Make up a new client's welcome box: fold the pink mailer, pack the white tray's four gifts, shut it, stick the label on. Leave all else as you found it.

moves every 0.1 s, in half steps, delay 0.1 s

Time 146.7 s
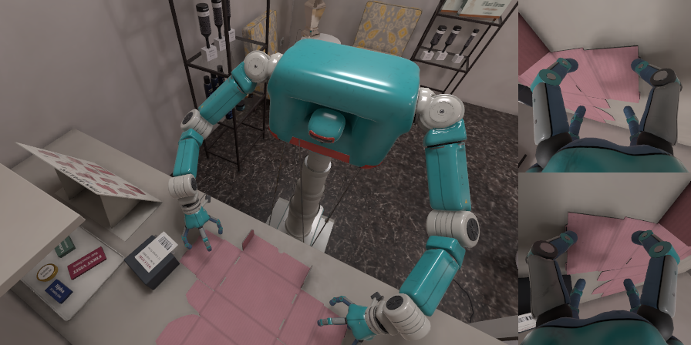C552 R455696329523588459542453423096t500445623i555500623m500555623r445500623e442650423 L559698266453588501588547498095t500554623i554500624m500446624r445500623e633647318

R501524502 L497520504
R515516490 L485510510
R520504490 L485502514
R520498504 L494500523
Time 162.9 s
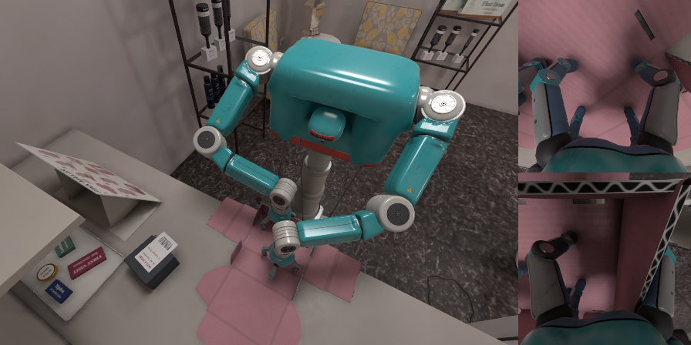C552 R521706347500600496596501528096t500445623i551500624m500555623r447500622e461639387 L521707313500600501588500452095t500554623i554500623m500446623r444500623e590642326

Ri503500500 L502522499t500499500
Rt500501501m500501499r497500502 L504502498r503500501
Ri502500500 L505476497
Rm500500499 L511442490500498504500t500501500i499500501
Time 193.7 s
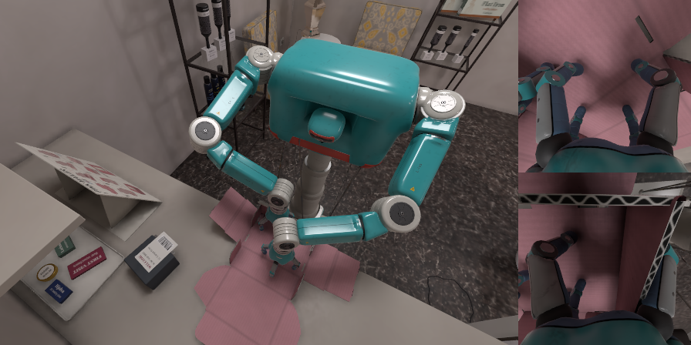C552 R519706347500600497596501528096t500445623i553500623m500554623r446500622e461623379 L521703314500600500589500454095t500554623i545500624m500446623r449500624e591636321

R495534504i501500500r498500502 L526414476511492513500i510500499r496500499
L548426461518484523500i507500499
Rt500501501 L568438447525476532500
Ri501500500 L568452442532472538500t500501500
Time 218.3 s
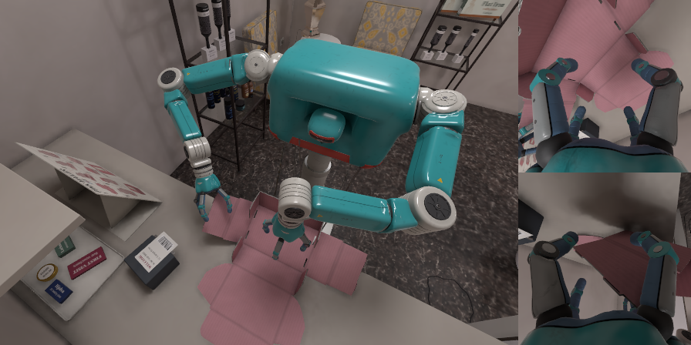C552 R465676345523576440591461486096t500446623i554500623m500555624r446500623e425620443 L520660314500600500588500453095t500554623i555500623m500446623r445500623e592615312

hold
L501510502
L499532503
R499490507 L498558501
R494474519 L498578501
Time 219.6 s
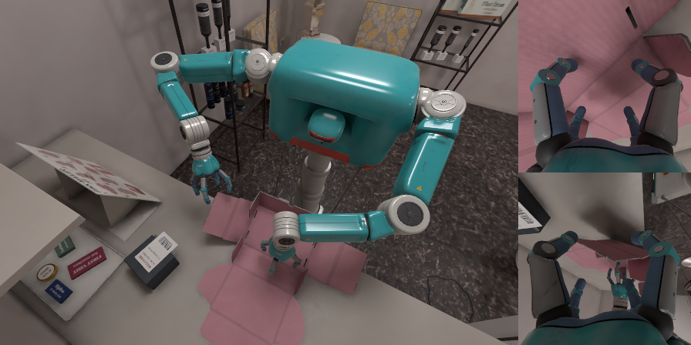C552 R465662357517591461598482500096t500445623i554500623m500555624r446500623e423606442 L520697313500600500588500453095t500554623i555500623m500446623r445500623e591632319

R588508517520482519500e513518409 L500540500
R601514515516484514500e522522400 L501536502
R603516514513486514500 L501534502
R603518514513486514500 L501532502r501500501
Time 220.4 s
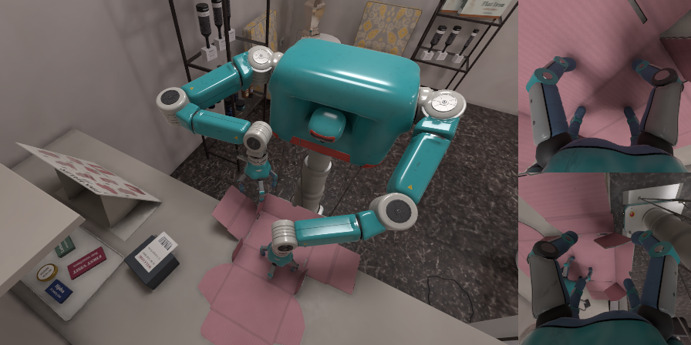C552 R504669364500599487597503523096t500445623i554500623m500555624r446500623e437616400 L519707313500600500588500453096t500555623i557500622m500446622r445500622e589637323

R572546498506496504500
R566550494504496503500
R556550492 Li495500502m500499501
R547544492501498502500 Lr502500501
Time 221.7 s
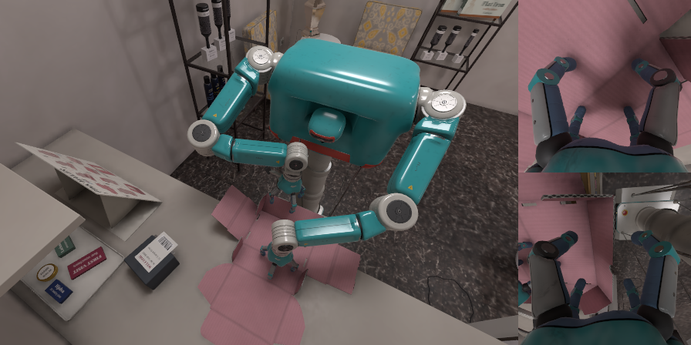C552 R528686364495600492596507528096t500445623i554500623m500555624r446500623e459630383 L519707313500600500588500453095t500555623i556500623m500446623r445500623e589637323

Li491500502
hold
R498498496 Lm500498500
Li490500502
R496504497498498501500 Lr504500501
R494516501491494504500
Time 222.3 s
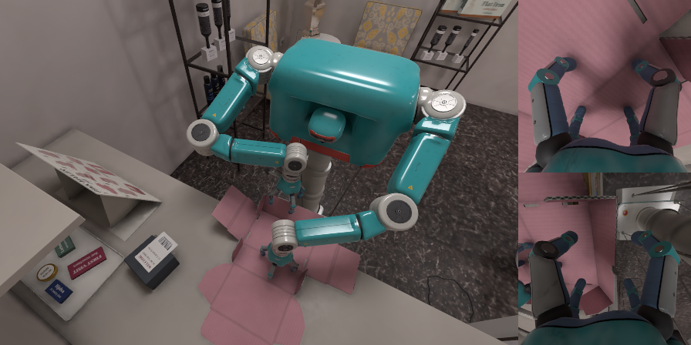C552 R527686363495600492596507528096t500445623i554500623m500555624r446500623e458629383 L519707313500600500588500453095t500555623i556500623m500446623r445500623e589637323

R490530498485494510500 Li489500502
R486538485476496514500
R483532470473498513500
R480510463478500511500 Lt500500499i488500502
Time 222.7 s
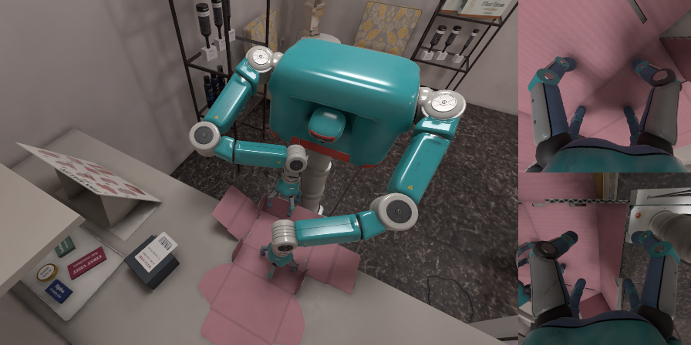C552 R525692361488597478594518530096t500445623i554500623m500555624r446500623e459631384 L519707313500600500588500453095t500555623i556500623m500446623r445500623e589637323

R477490458493500504500
R474488452516500492500 Li487500502
R474498452532500484500 Lm500498500
R477514458537500480500 Lt500500501m500498500r504500501
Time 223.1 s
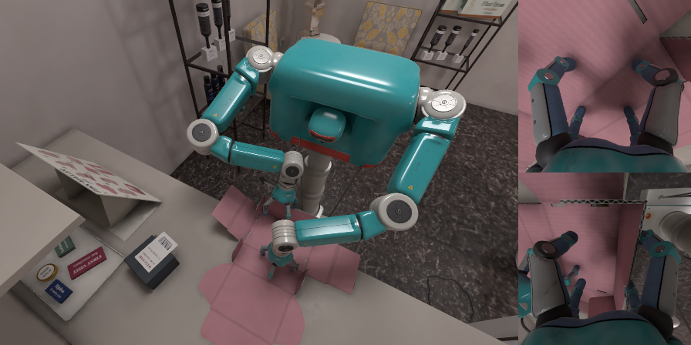C552 R521692353489597480594517530096t500445623i555500623m500555623r446500623e458629383 L519707313500600500588500453096t500555623i556500623m500446623r445500623e589637323

R482530469531500482500m500499500 Li486500502
R490542485522502489500 Lr505500501
R498548496513500494500i498500501m500497500
R501546502i497500501 L503530501500500500500i485500502
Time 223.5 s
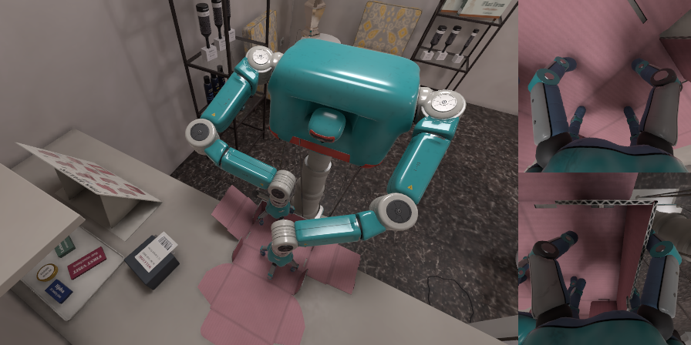C552 R519698349499600500595501532098t500445623i556500623m500557623r446500623e457630384 L519707313500600500588500453096t500555623i556500623m500445623r445500623e589637323

R501540506m500496500
R501536506i496500501m500499500
R499534503 L504522503i484500502
R496534500 L506500504
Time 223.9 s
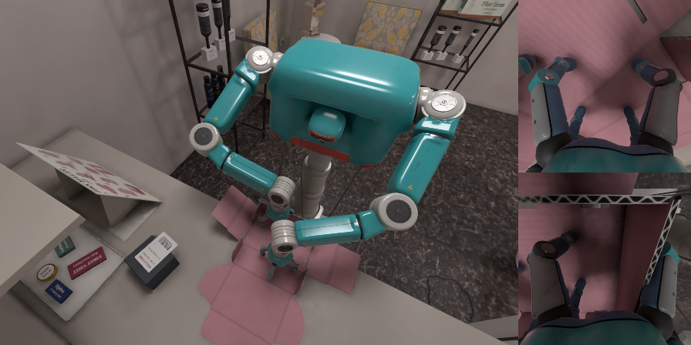C552 R520705350500600501595500532095t500445623i554500623m500554623r446500623e459634386 L519707313500600500588500453096t500555623i556500623m500445623r445500623e589637323

R494536501i498500500 L510470502501496502500
R494534501 L514432497500492504500m500501500
L528412489505488511500i507500499r498500500
Rr499500501 L553414472515482522500i512500498r497500499
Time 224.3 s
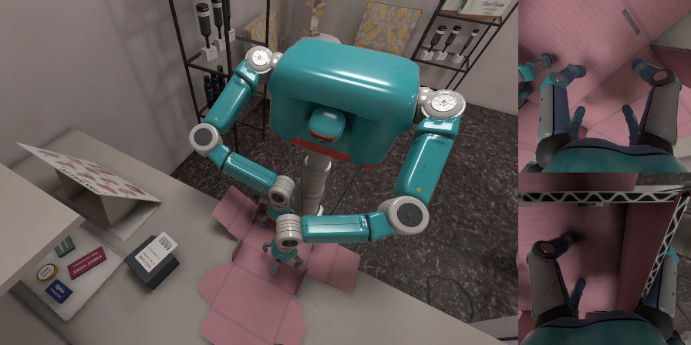C552 R520706350500600497595501532096t500445623i553500623m500555623r446500622e459635386 L522698315498600501590502457097t500555624i542500625m500444623r449500624e593635319

L571430459525474532500r497500499e632496455
Ri501500500 L570448452531470536500i507500499
Rr498500502 L557462452535466536500
L534476456540464532500r499500500
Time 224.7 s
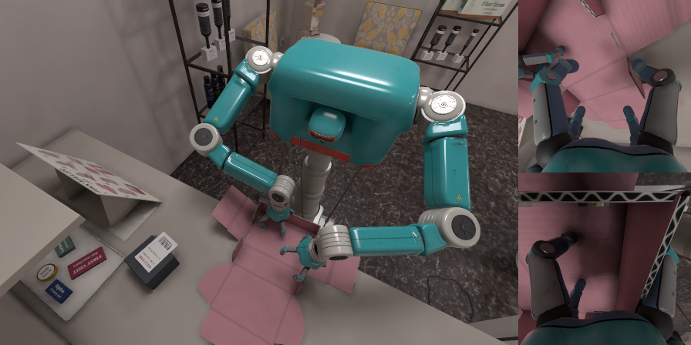C552 R520706350499600496595502532096t500445623i553500623m500554623r446500622e459635386 L536684307473595516593530478096t500555624i554500623m500445623r446500623e618634311

L517484458544462525500
L505490460546462522500
Rm500500501r498500503 L497492462546464522500
Ri501500500 L491496464547464519500
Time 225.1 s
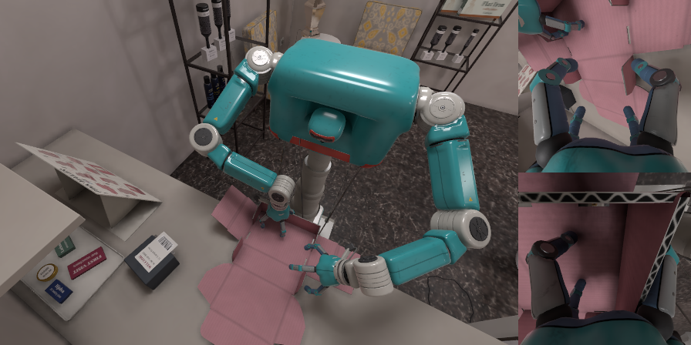C552 R520706350500600496595502532096t500445623i554500623m500555623r446500622e459635386 L539680299449579533586548517096t500554624i554500623m500445623r446500623e630639313

Rr497500503 L488496466549464518500
Rt500501501 L484494468546464517500
Rm500499500r496500502 L481492467546464517500
L481492467548462516500
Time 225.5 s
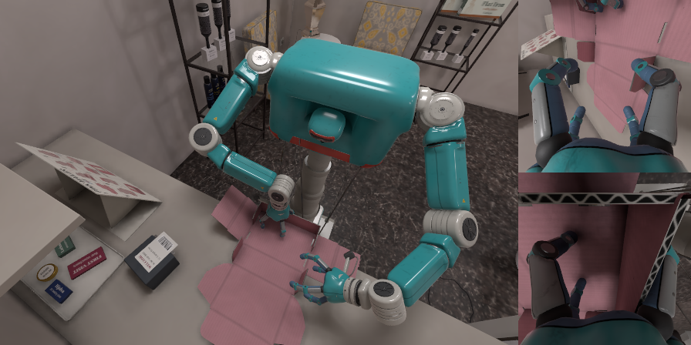C552 R520706350500600495595501532096t500445623i555500623m500555624r447500623e458635387 L536678293429557540569546556096t500554624i554500623m500445623r446500623e629645317

Rr495500501 L481494469548464516500
L481492469548464516500
Rt500501500 L481494469551464517500
Ri500500499m500500499r494500501 L479500470549464518500
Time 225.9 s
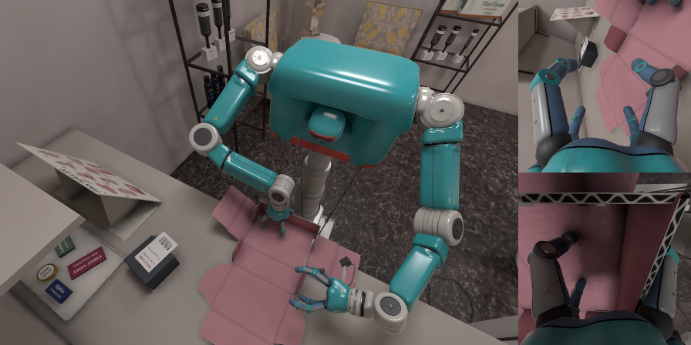C552 R520706350500600495595502532096t500445623i555500623m500554624r447500623e458635387 L531676287412533535544528585096t500554624i554500623m500445623r446500623e626650320

L475516477543466515500
L474538488529476510500
L474554497517486507500
Rr493500501 L477558502508494503500
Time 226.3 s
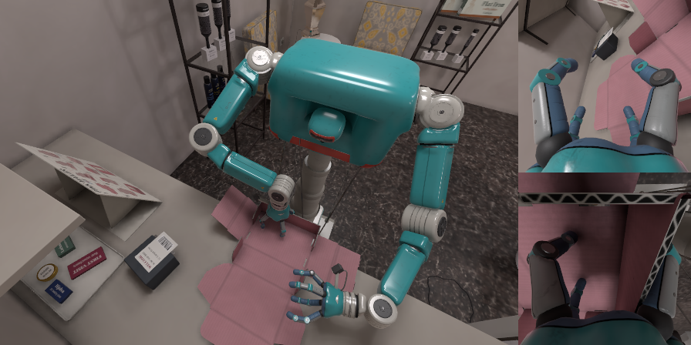C552 R520706350500600495595501532096t500445623i554500622m500555623r447500623e458635387 L526680284404516522523506597096t500554624i554500623m500445623r446500623e622657326

L484550512
Ri501500501 L501526524497500499500
R494532501r492500501 L515504535489502501500
Ri500500501m500499501 L518486538474508506500e552522519
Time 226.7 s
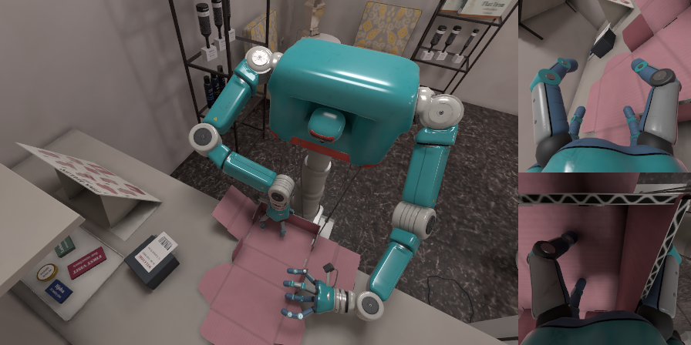C552 R520706350500600495595501532096t500445623i555500623m500555623r447500623e458635387 L524688287403515521522504598096t500554624i554500623m500445623r446500623e618660330

L512478539464510509500
L512478539461512510500
Ri499500500r491500500 L516478541461512512500
L518482540464512513500
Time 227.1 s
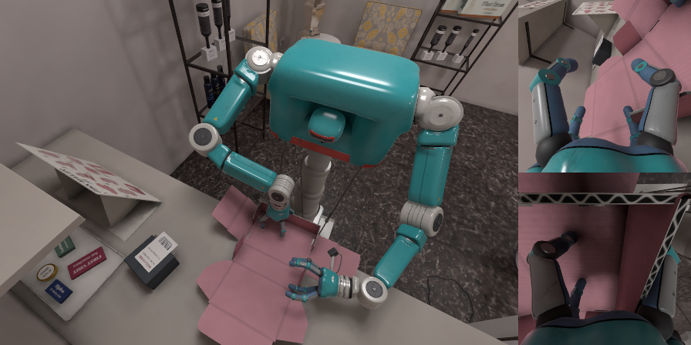C552 R520706350500600495595501532095t500445623i555500623m500554623r447500623e458635387 L528684297404515524528533590096t500554624i554500623m500445623r446500623e628664334

L518484540469512513500
Rr490500500 L519486540475514512500
L523486538483516511500
L525488537492516511500
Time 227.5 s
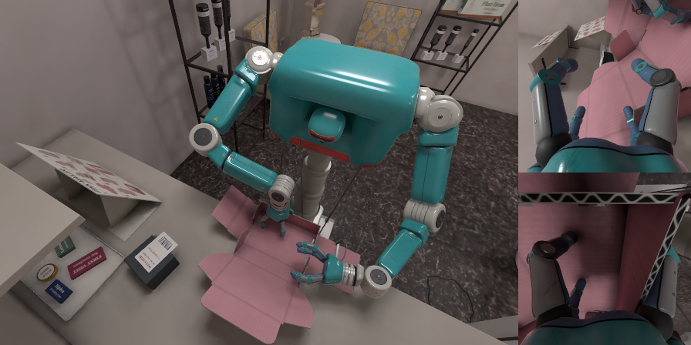C552 R520706350500600495595502532095t500445623i555500623m500554623r447500623e458635386 L532680306405512531532555577096t500554624i554500623m500445623r445500623e634667339

Rm500501500 L525490537497514508500
Rr489500501 L523492538500514504500
L523496538500514504500
L522502536497512504500e524504513
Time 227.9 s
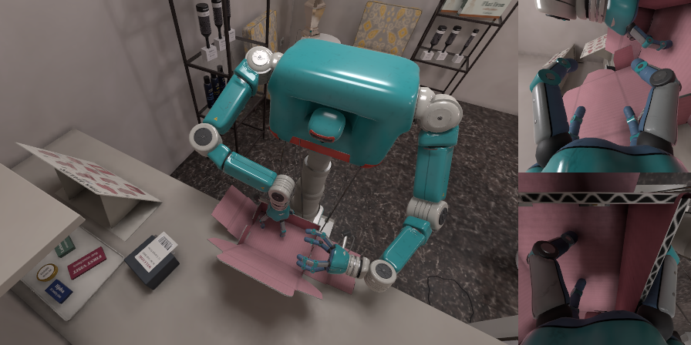C552 R520706350500600495595502532096t500445623i555500623m500555623r447500623e458635386 L538677315409508540537560571096t500554624i554500623m500445623r445500623e638669342

Rm500500499 L519508531495508503500e523504515
Rt500502500r488500500 L515510526493504504500e519506520
L511512523492500506500e516510523
Ri499500499 L510512520489500505500
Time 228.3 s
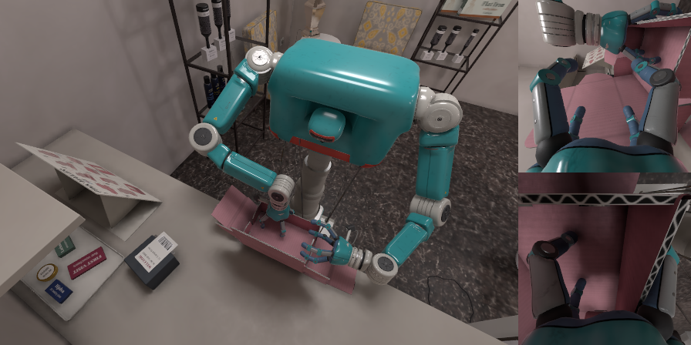C552 R520706350500600495595501532096t500445623i555500623m500555623r447500623e458635387 L542678323411507545538566565096t500554624i554500623m500445623r446500623e643670345

Rm500499500 L509510513491500504500
Rr487500500
Rm500499501
L497504495r498500500
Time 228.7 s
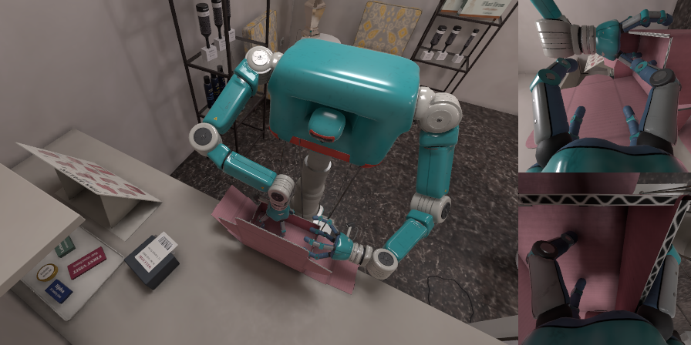C552 R520706350500600495595501532096t500445623i554500622m500555623r447500623e458635387 L544679326411507544536571561096t500554624i554500623m500445623r446500623e646671348

Ri501500501
R494524501r486500499 L498504496500498500500r498500499
R494502501 L499508498493498504500
R495470503r486500499 L501510497489500505500
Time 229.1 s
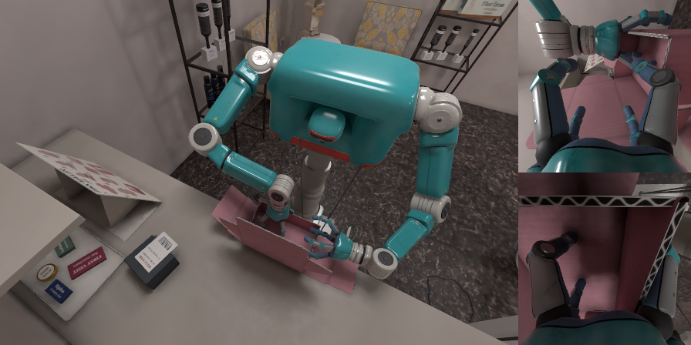C552 R520706350500600496595501532095t500446623i555500623m500554623r445500623e458635387 L544679326410507544535572560096t500554624i554500623m500445623r447500623e646672349

R498432501t500500501 L501506497493500504500r496500499
R501408506504502498500t500499500r507500500
R497400512500506496500r511500501 Lt500501499r494500499
R486416522496516487500m500501500r510500501
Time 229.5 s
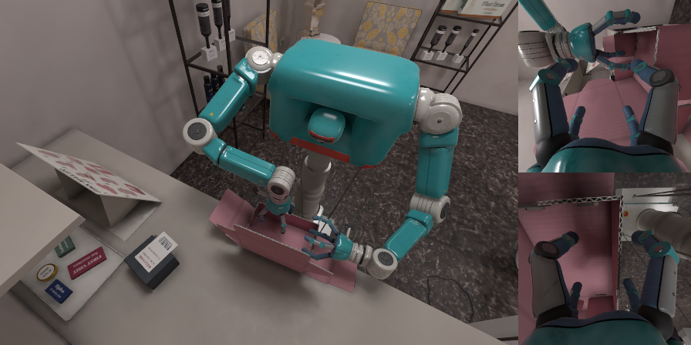C552 R519692351501600499595500531094t500446623i555500623m500554623r437500623e456629385 L544680326410507544533576556095t500553624i554500623m500445623r447500623e646672350

R469448542486536471500t500499500r506500500 Lt500502499r495500500
R459478558479550461500
R456494564474556457500 L498506501r495500500
R462502563474558455500 Lt500503500
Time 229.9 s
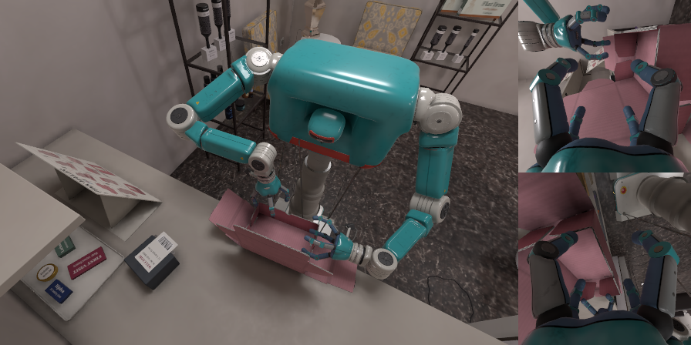C552 R513682360520597485598480505096t500445623i555500623m500555623r445500623e441627400 L543680326410507544533576556095t500553623i554500623m500445623r446500623e646672350

R469510564475558454500 Lr496500499
R477520562476556456500 Lr496500499
R483528557478552460500
R489532554479552461500e519534658 Lt500503500
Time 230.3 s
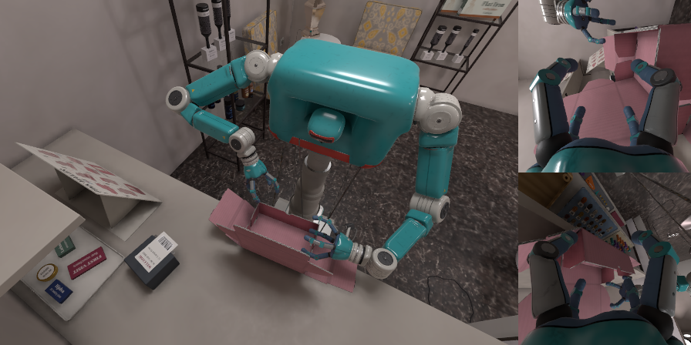C552 R506685372537581455581448472096t500445623i555500623m500555623r446500623e430634436 L543680326410507544533576556095t500554623i554500623m500445623r445500623e646672350

R489532546481552465500e540538650
R486534540481554465500e561542646 Lt500504500
R482532531481558467500e582548640
R482530522483562466500e613560636
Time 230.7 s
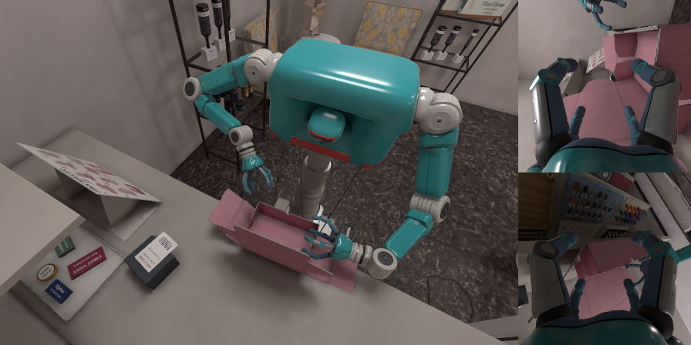C552 R503691381534563430548424456096t500445623i555500623m500555623r446500623e437642469 L543680326410507544533576556096t500554624i554500623m500445623r445500623e646672350

R478530513485566465500e652568628 Lt500503499r497500499
R473530509486568467500
R471528505487570469500
R472526502487568469500 Lt500504499
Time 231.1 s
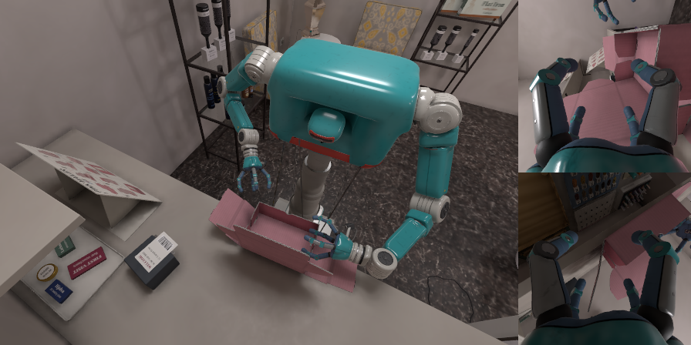C552 R497697383509548413504412452096t500445623i555500623m500555623r446500623e466655495 L544680326410507544533576556096t500554623i554500623m500445623r445500623e646672350

R470526502486568467500
R470526499486568467500
R467524492489558472500
R461524479492542479500
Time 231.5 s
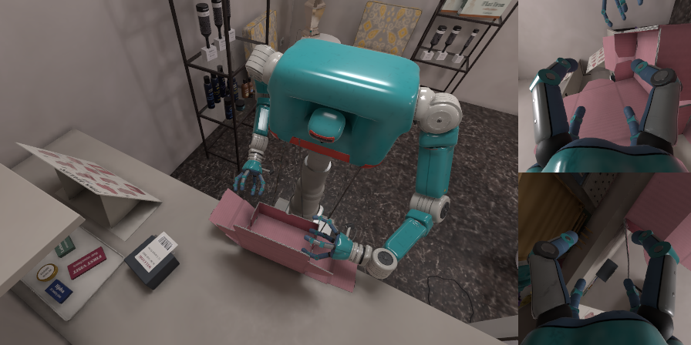C552 R489703383475541412462413470096t500445623i555500623m500555623r446500623e509662501 L544680326410507544533576556096t500554623i554500623m500445623r445500623e646672350

R457522467496524487500 Lt500505500r498500500
R457516463
R472496465509492509500
R489470468522478527500 Lt500504499
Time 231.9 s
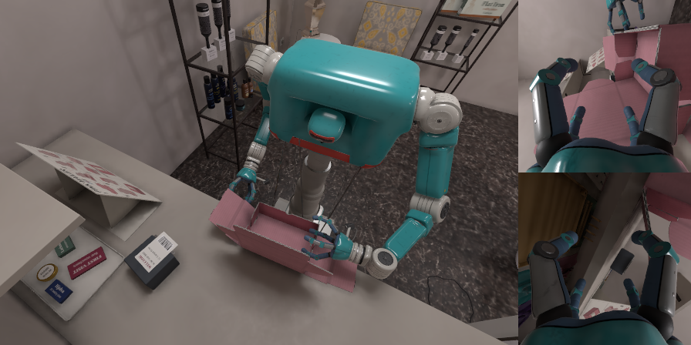C552 R480708377466541416451415478096t500445623i555500623m500555623r446500623e519668491 L544680326410507544533576556096t500555623i554500623m500445623r445500623e646672350

R499452471528470535500
R506446475532466538500
R509448473534466541500 Lr498500500
R513450471535466545500
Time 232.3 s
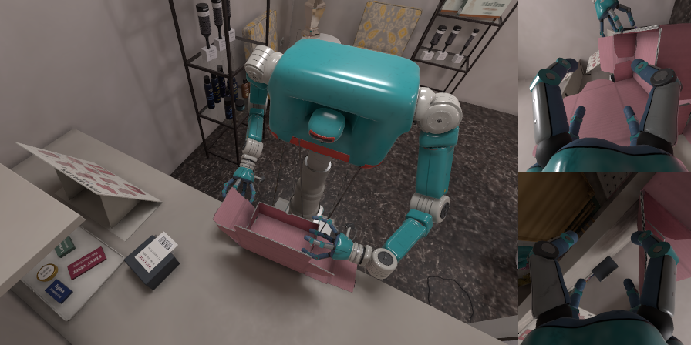C552 R480698371472551419482414452096t500445623i554500624m500555623r446500623e500671488 L543680326410507544533576556096t500554623i554500623m500445623r445500623e646672350

R515454468537464544500 Lt500505499
R517456467538464546500i501500499
R515462468535466545500
R514470473532468542500
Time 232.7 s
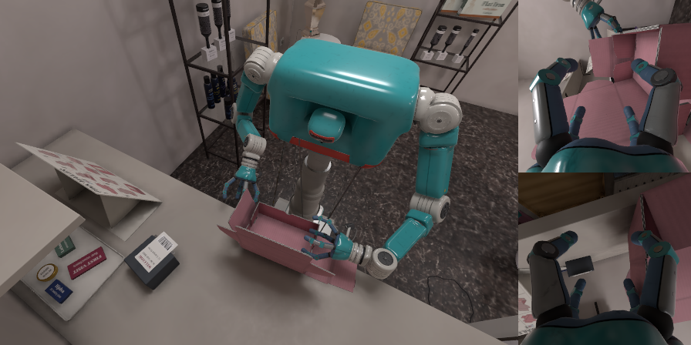C552 R484689364473563427525431432096t500445623i554500623m500555623r446500623e481675473 L543680326410507544534576556096t500554623i554500623m500445623r445500623e646672350

R509480482523478529500 Lr499500499
R503492492511490513500
R502498499
Rm500500499
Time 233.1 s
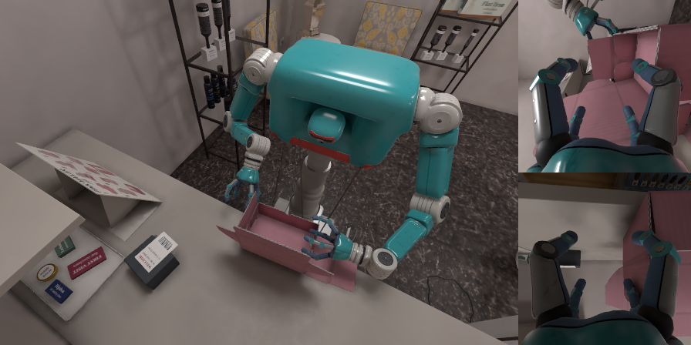C552 R485686361471568432545447428096t500445623i555500623m500555623r446500623e474676460 L543680326410507544534576556096t500554623i554500623m500445623r446500623e646672350

Lr497500500
hold
hold
R503498501
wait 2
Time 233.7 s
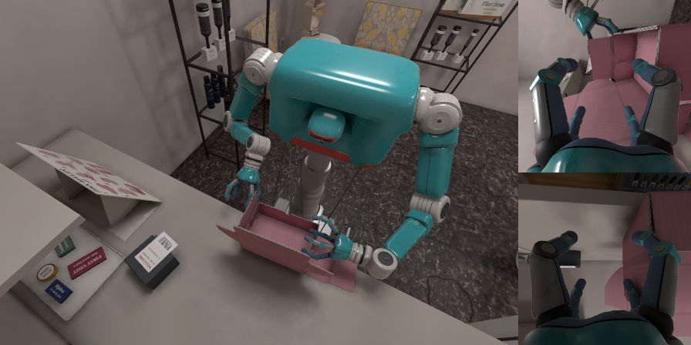C552 R486686361472568432545447428095t500445623i555500623m500554623r446500623e474676460 L543680326410507544534576556096t500554623i554500623m500445623r446500623e646672350

R502494490506490508500 L501508497505498497500t500505500
R501490479513480518500m500501501 L500510496509498496500
R500488469517472525500 L498510496510500497500
R503488465519466529500 Lr496500499
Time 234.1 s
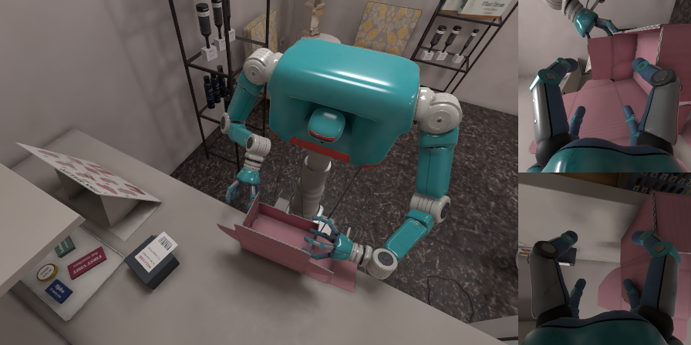C552 R486685359472569433556455430096t500445623i555500623m500554623r446500623e472675456 L543680326410507544534573559098t500556623i554500623m500445623r448500624e646672349

R504488467519464531500 Lt500503499r494500499
R507492468520464532500 Lr493500499
R511494472519464531500 Lr492500498
R513498476518466527500 L501508497502498499500t500503499r491500498
